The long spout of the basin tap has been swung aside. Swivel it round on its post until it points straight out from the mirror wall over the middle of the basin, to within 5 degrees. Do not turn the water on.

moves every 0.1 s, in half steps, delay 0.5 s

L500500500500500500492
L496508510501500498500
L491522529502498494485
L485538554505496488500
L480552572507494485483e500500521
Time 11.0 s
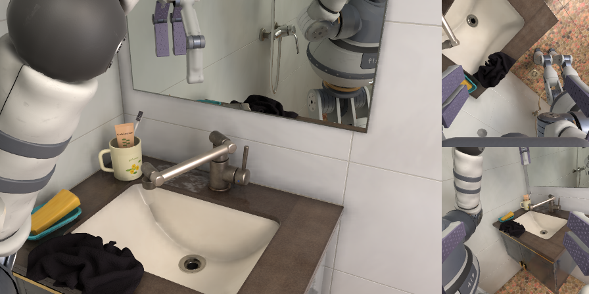C527 R520555295458507591589521540120e513566185 L490544400500600500533500405120e473518342

L478562581510494482500e518510528
L476568585510492479493e534522537
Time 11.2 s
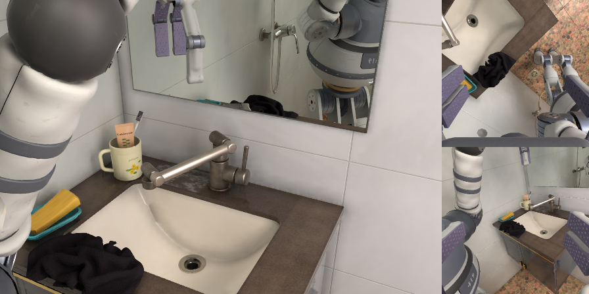C527 R520555295458507591589521540120e513566185 L490544400500600500533500405120e473518342

L479566585511492478500e540530545
L478568587513492479492e535530551
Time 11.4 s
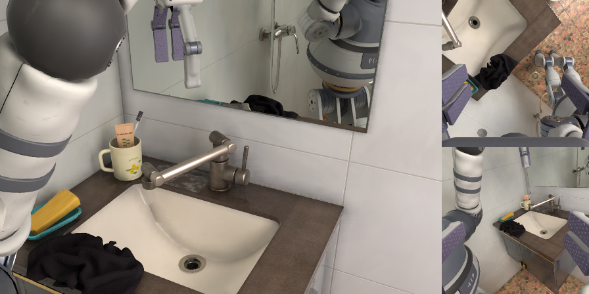C527 R520555295458507591589521540120e513566185 L488547403503600501533500406106e473518343

L479570582514492478500e526528552
L480572581515490476492e521528555
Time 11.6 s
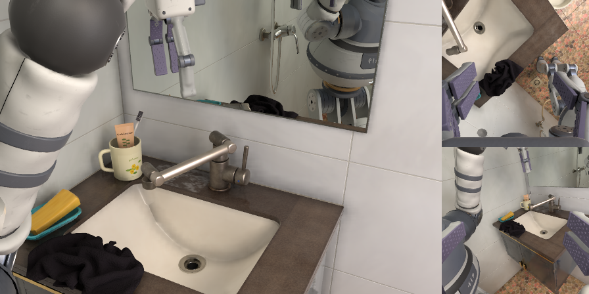C527 R520555295458507591589521540120e513566185 L486552411508600503535500406097e472517345

L483574581514490475500e513524556
L484574579514490475493e498514557
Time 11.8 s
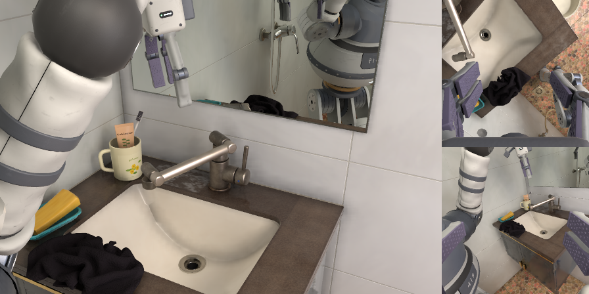C527 R520555295458507591589521540120e513566185 L483561421517598507538500408090e477521351

L487576576516490472500e484506558
L491580572518488470492e483508557
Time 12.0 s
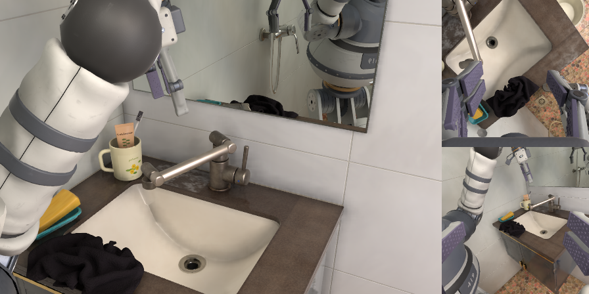C527 R520555295458507591589521540120e513566185 L481567429524596512540501409082e479523357

L496582565518488468500e480510557
L498578557518488468500e477512557
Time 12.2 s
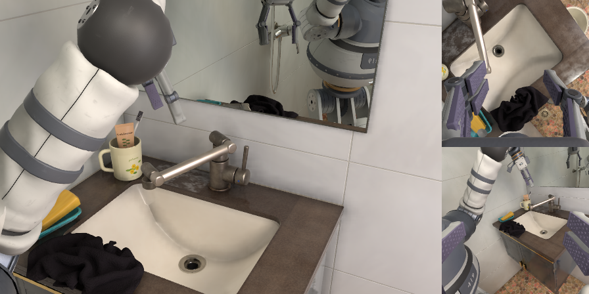C527 R520555295458507591589521540120e513566185 L479575437531593517543502410075e481526363

L502574544515488471500
L504562532512490476500
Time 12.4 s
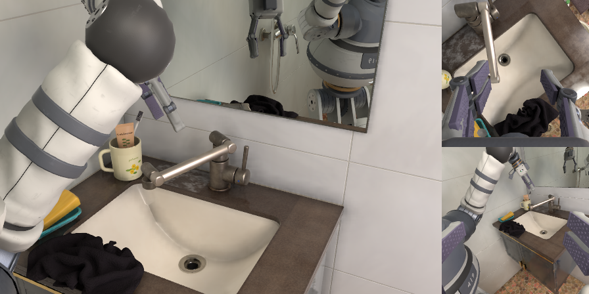C527 R520555295458507591589521540120e513566185 L478580443537590520546501411068e480526366

L507550522510494485500
L507542514505496494500
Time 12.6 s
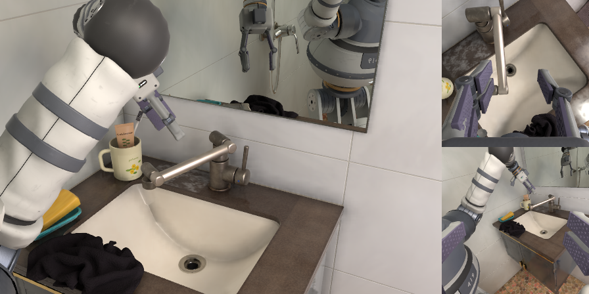C527 R520555295458507591589521540120e513566185 L477588450546585527549501413060e478527372

L506530508
hold
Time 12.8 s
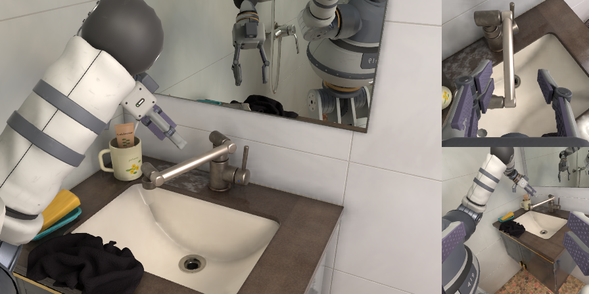C527 R520555295458507591589521540120e513566185 L477598456555576534553500415060e474529380

hold
hold
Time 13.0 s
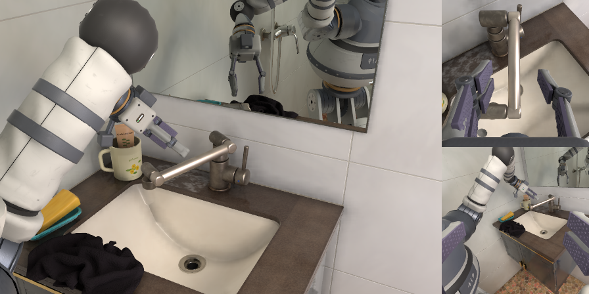C527 R520555295458507591589521540120e513566185 L478603458559571538555500416060e473530384

L509522505
L521546510
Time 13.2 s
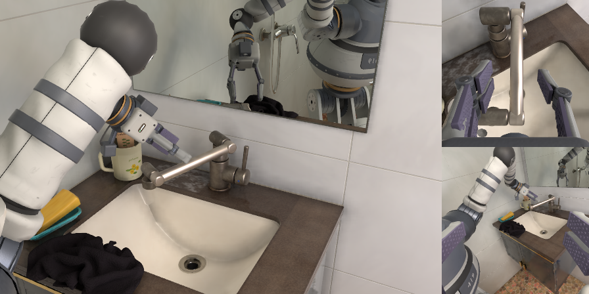C527 R520555295458507591589521540120e513566185 L478607459559571539556500417060e473532386

L525558511500502500500e513534525
L522550511501502498460e513532522
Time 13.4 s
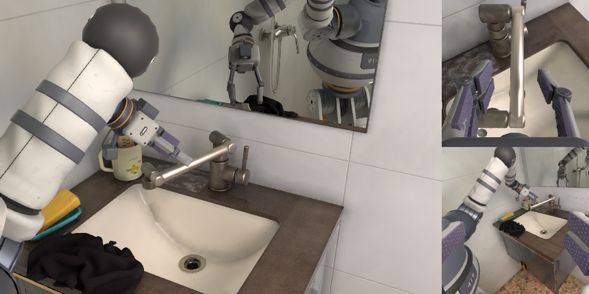C527 R520555295458507591589521540120e513566185 L479607459559571539556500417060e473532386

L515534507501502498460
L509520505500500500460
hold
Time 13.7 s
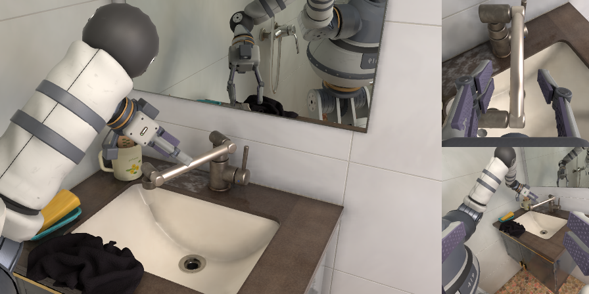C527 R520555295458507591589521540120e513566185 L480610460558571539556500417060e474534388

L503502500500500500460
L500498500500500500473
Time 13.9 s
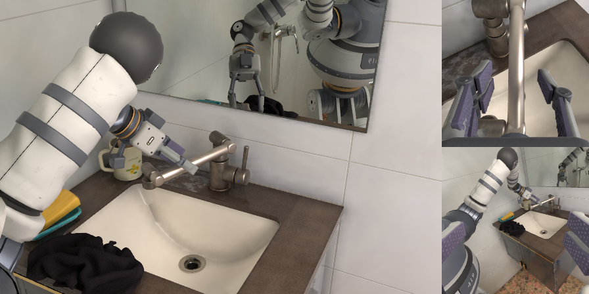C527 R520555295458507591589521540120e513566185 L482614461559571539555500417060e474536389

hold
hold
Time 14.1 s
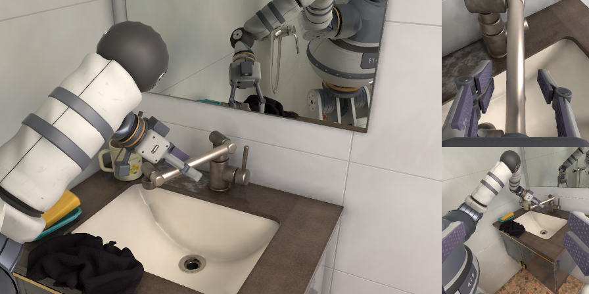C527 R520555295458507591589521540120e513566185 L483619462559570539555500416060e475539391

hold
L500498500500500500490
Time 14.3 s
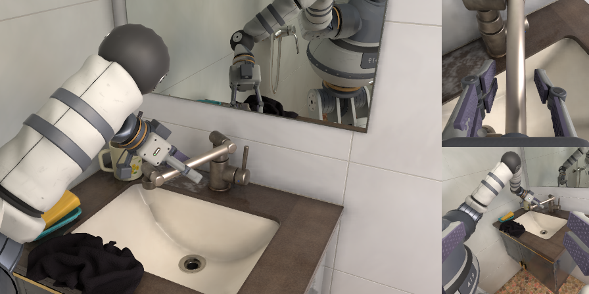C527 R520555295458507591589521540120e513566185 L484619462559571539555500416040e475539391

hold
hold
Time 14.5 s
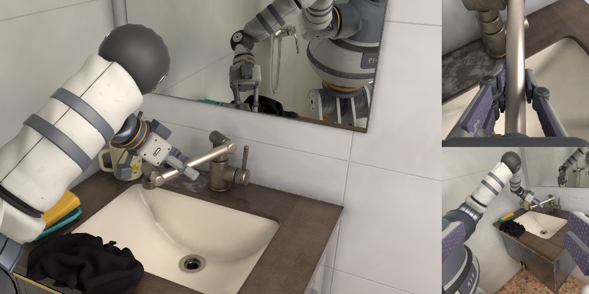C527 R520555295458507591589521540120e513566185 L484619462559571539555500416021e475539391

hold
hold
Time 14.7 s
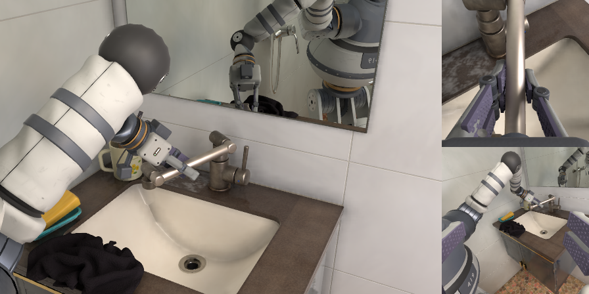C527 R520555295458507591589521540120e513566185 L484619462559571539555500416021e475539391

hold
hold
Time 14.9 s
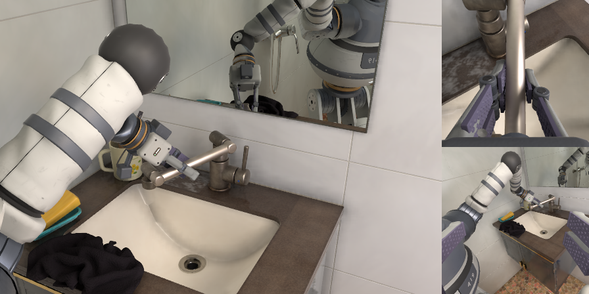C527 R520555295458507591589521540120e513566185 L484619462559571539555500416021e475539391

L507496495500494500500
L513496491500484500500
L522496487500476500500
L526496485500472500500
L530498486501470498500
L532498488500468500500
L533498489498468499500
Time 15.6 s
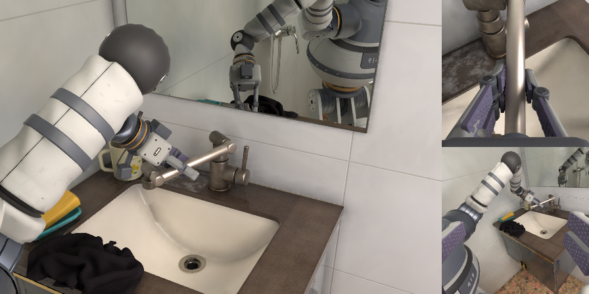C527 R519555296458507591589521540120e513566185 L484619462558571541557500418021e477538389

L532498491498470499500
L529498494500474497500
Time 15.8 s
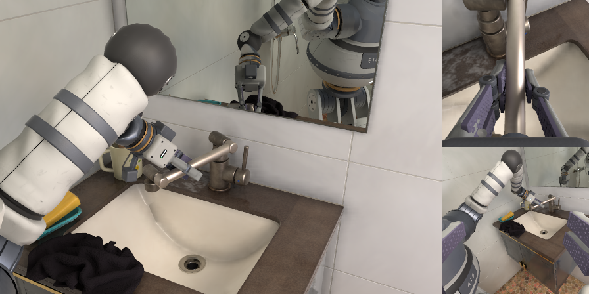C527 R520555295458507591589521540120e513566185 L487619460553571546565500424021e481538384

L525498495500476497500
L521498497501482498500
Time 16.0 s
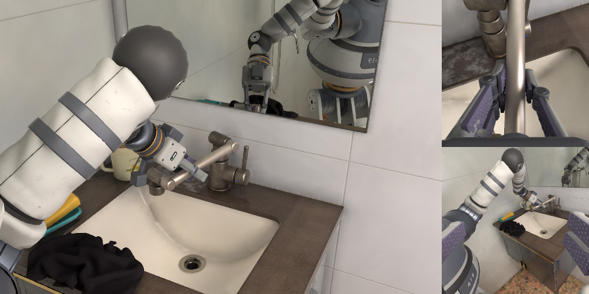C527 R519555295458507591589521540120e513566185 L490619459548571552573501432021e485538378

L514498499501488498500
L508498499501494498500
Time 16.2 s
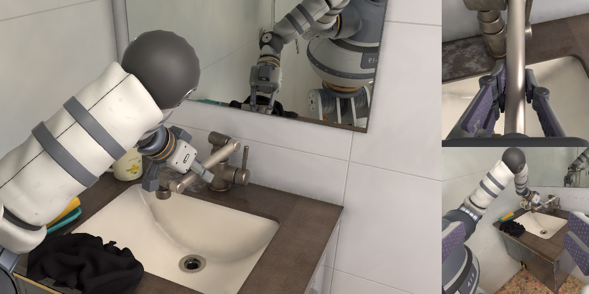C527 R520555295458507591589521540120e513566185 L493619458541571557581501441021e488538373

hold
hold
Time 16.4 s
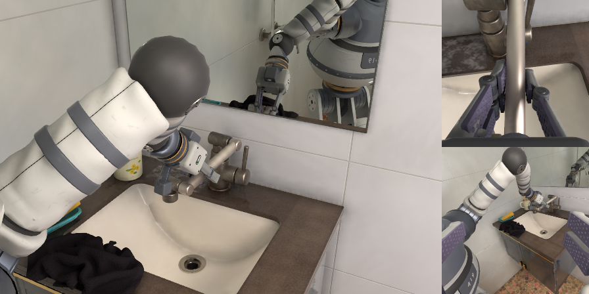C527 R520555295458507591589521540120e513566185 L496619457535571561586500450021e490539369

L500498500498500499539
hold
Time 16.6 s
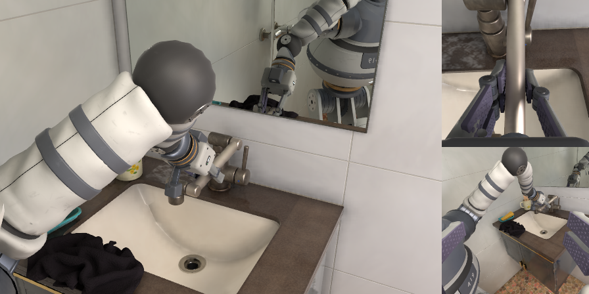C527 R520555295458507591589521540120e513566185 L498619457531571563589501455021e491539367

hold
L500498500501502498500
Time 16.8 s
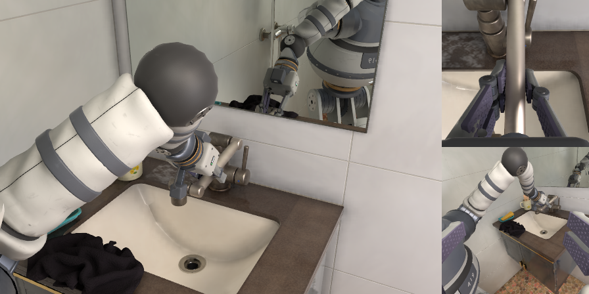C527 R520555295458507591589521540120e513566185 L498619457530571564590501457021e491539366

hold
L500502500500500500500
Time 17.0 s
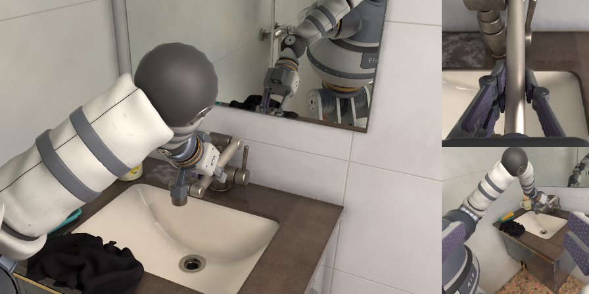C527 R520555295458507591589521540120e513566185 L498619457530571564590501457021e491539366

hold
L500500500
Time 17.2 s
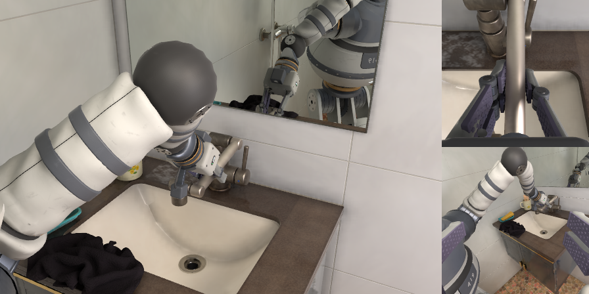C527 R520555295458507591589521540120e513566185 L498619457530571564590500457021e491538367

L500496497
L497482492
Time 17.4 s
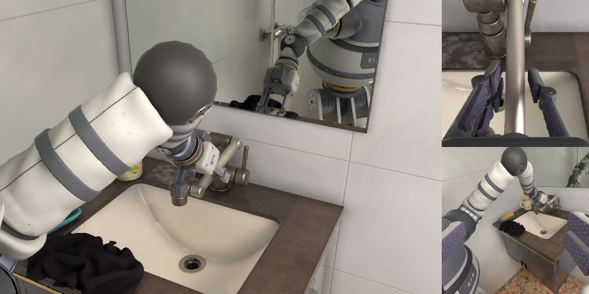C527 R520555295458507591589521540120e513566185 L498619457531570564590500456058e491539366

L492462485
L487436475
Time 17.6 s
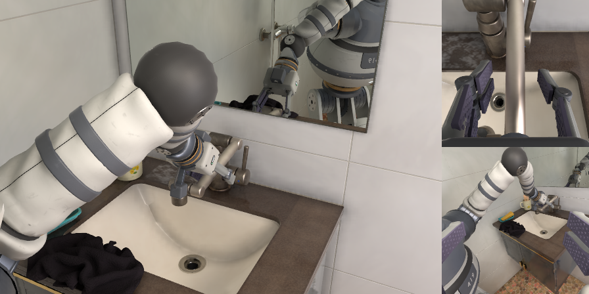C527 R520555295458507591589521540120e513566185 L498619457531571564590500457060e491539366

L485418471
L484406470e449438448
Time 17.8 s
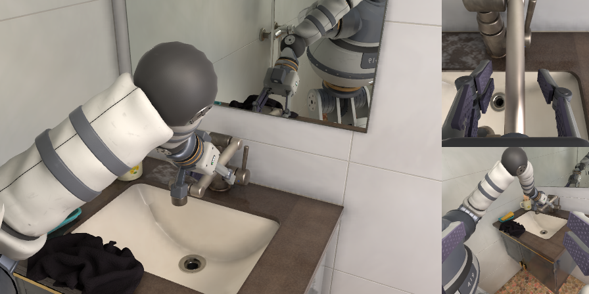C527 R520555295458507591589521540120e513566185 L498619457531571564590500457060e491538366

L485406474e459454443
L489418480e469468450
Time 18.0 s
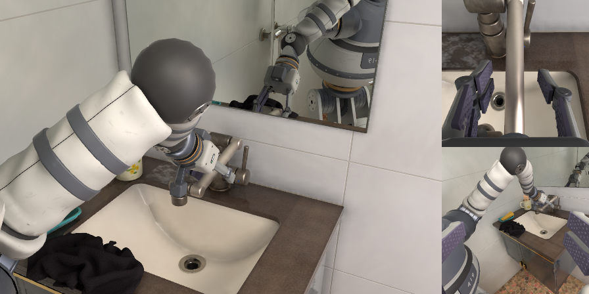C527 R520555295458507591589521540120e513566185 L498617456531571564590500457060e490538366

L492436485
L497462492
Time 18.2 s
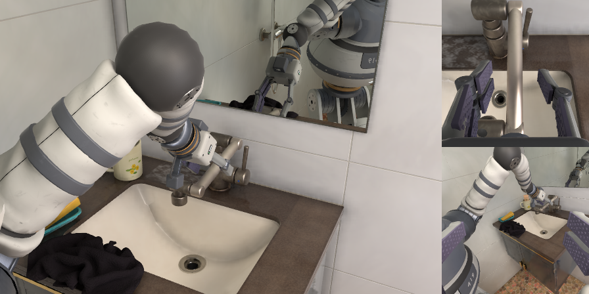C527 R520555295458507591589521540120e513566185 L496608452531570564590500457060e485529360

hold
L500498500
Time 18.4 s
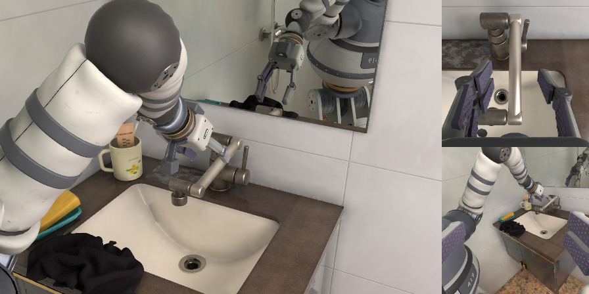C527 R520555295458507591589521540120e513566185 L495598450531570564590500457060e481524354

hold
hold
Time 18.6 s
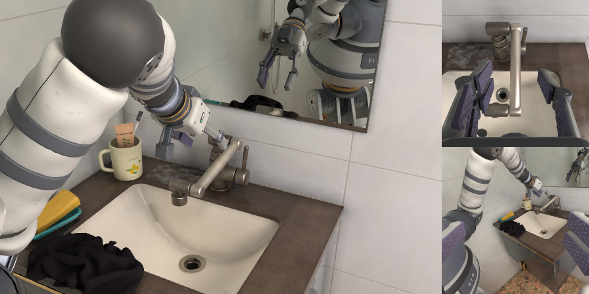C527 R520555295458507591589521540120e513566185 L494591448531570564590500457060e478522350

hold
hold
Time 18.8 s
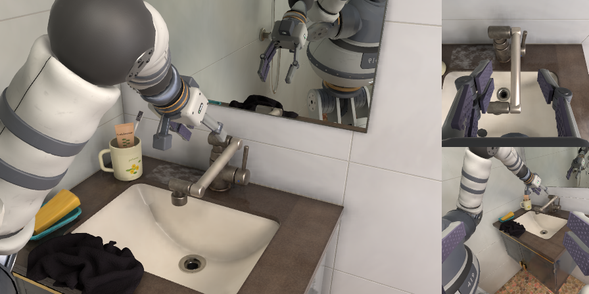C527 R519555295458507591589521540120e513566185 L494589447531571564590500457060e478521349

L500502500
hold
hold
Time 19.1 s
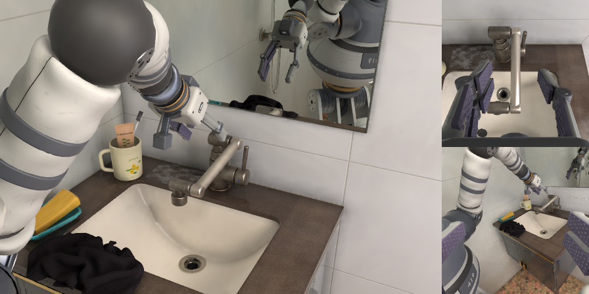C527 R520555295458507591589521540120e513566185 L494589448531571564590500457060e478521349

hold
hold
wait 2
